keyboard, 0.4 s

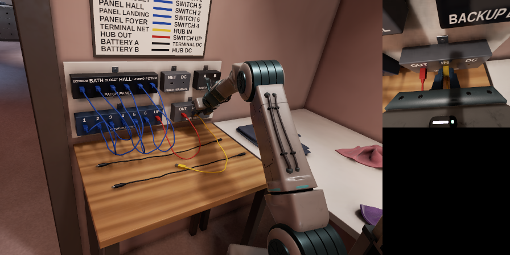R 74 445 1047, -35 72 60, 87 1 49, 14. Base. Camera 555, 5 45 89, 99 -11 0

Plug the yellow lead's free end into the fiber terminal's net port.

> d1 r2 s2 z15
